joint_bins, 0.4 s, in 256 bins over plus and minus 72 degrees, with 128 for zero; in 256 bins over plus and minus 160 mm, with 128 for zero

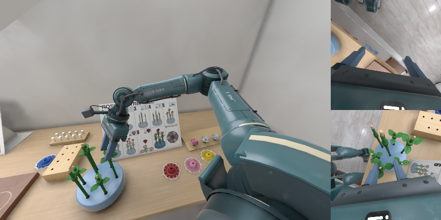R joints 110 46 -108 110 -62 57 -34, 434 -89 201, 2 49 -87, 100 -3 0, 40. L joints 127 79 -109 124 -75 100 -134, 338 331 235, 0 0 -100, 0 100 0, 110. Torso joints 369. Base. Head -43 30. Camera 96 -61 523, 64 -59 -50, -68 -73 0

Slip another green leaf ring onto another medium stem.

127 128 128 128 127 127 128 3 128 128 128 128 128 128 128 255 128 128 128 128 128 128
